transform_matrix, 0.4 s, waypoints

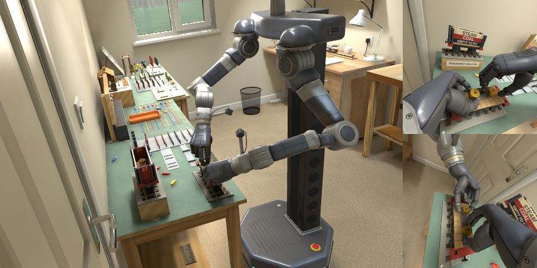R 426 149 95, 0 0 -100, 51 86 0, 30, tips 15 24 124, 24 69 125, 6 70 126, -10 40 66, -21 39 60. L 428 216 81, 2 -78 -63, -100 -1 -2, 9, tips 20 -28 124, 18 -62 124, 6 -43 72, -10 -41 64, -22 -39 58. Base. Camera 692 1175 719, -22 -87 -43, -95 29 -11
right matrix: -0.860 0.511 -0.001 0.426 0.511 0.860 0.003 0.149 0.003 0.002 -1.000 0.095; gripper: 0.030; thumb: 0.015 0.024 0.124; index: 0.024 0.069 0.125; middle: 0.006 0.070 0.126; ring: -0.010 0.040 0.066; little: -0.021 0.039 0.060
left matrix: -0.005 -1.000 0.022 0.428 -0.629 -0.014 -0.777 0.216 0.777 -0.018 -0.629 0.081; gripper: 0.009; thumb: 0.020 -0.028 0.124; index: 0.018 -0.062 0.124; middle: 0.006 -0.043 0.072; ring: -0.010 -0.041 0.064; little: -0.022 -0.039 0.058
base: 0.000 0.000 0.000

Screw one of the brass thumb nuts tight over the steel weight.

right matrix: -0.859 0.512 -0.003 0.427 0.512 0.859 0.005 0.150 0.005 0.003 -1.000 0.094; gripper: 0.021; thumb: 0.015 0.028 0.124; index: 0.024 0.065 0.125; middle: 0.006 0.064 0.125
left matrix: -0.006 -1.000 0.000 0.426 -0.647 0.003 -0.762 0.216 0.762 -0.005 -0.647 0.067; gripper: 0.013; thumb: 0.015 -0.027 0.124; index: 0.015 -0.067 0.125; ring: -0.010 -0.041 0.063; little: -0.021 -0.039 0.058
